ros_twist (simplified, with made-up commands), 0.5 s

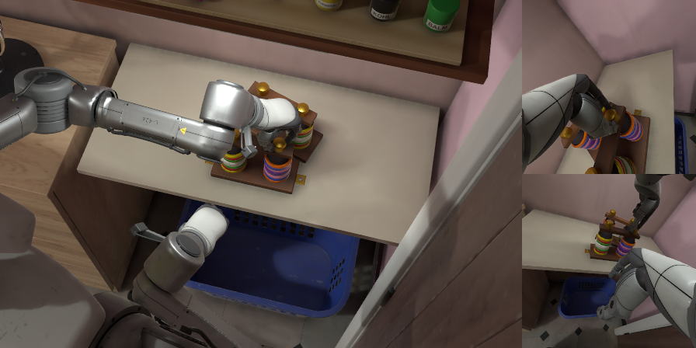R 385 -82 103, 6 25 -97, 98 -21 0, 44, tips 12 9 134, 16 92 135, 7 47 80, -11 43 71. L 624 -154 148, 2 -1 -100, -80 60 -2, 13, tips 15 -30 134, 16 -71 135, 7 -48 69, -11 -45 60. Base. Camera 13 -385 1287, 41 18 -89, 44 -90 2

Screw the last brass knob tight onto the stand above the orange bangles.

right_twist: {linear: {x: 0.000, y: 0.000, z: 0.000}, angular: {x: 0.00, y: 0.00, z: 0.00}}
right_gripper: {position: 0.044}
right_thumb: {thumb_x: 0.000, thumb_y: 0.000, thumb_z: 0.000}
right_index: {index_x: 0.000, index_y: 0.000, index_z: 0.000}
right_middle: {middle_x: 0.000, middle_y: 0.000, middle_z: 0.000}
right_ring: {ring_x: 0.000, ring_y: 0.000, ring_z: 0.000}
left_twist: {linear: {x: 0.000, y: -0.001, z: -0.001}, angular: {x: 0.00, y: 0.00, z: 1.14}}
left_gripper: {position: 0.021}
left_thumb: {thumb_x: -0.003, thumb_y: 0.014, thumb_z: 0.000}
left_index: {index_x: 0.000, index_y: -0.010, index_z: 0.001}
left_middle: {middle_x: -0.002, middle_y: 0.002, middle_z: 0.012}
left_ring: {ring_x: 0.000, ring_y: 0.003, ring_z: 0.013}
cmd_vel: {linear: {x: 0.000, y: 0.000}, angular: {z: 0.000}}
